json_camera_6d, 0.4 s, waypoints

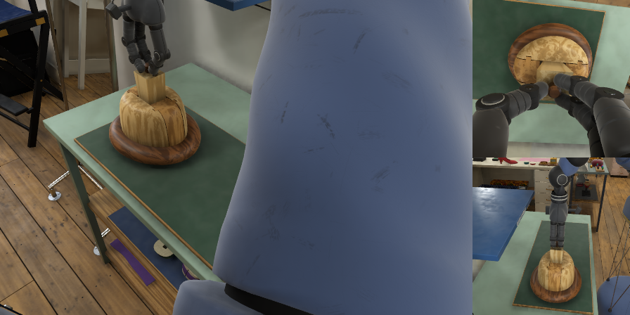R -208 -222 800, -9 73 68, -75 -50 44, 7, tips 0 -15 176, 15 13 178, -15 16 178. Camera 626, 6 -74 -67
{"arm": {"position": [-0.208, -0.222, 0.800], "rotation": [-0.661, 0.471, -0.585, -0.746, -0.502, 0.438], "gripper": 0.007, "thumb": [0.000, -0.015, 0.176], "index": [0.015, 0.013, 0.178], "middle": [-0.015, 0.016, 0.178]}}

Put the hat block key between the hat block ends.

{"arm": {"position": [-0.210, -0.196, 0.823], "rotation": [-0.661, 0.469, -0.585, -0.745, -0.502, 0.439], "gripper": 0.000, "thumb": [0.000, -0.007, 0.173], "index": [0.015, 0.008, 0.176], "middle": [-0.015, 0.008, 0.175]}}
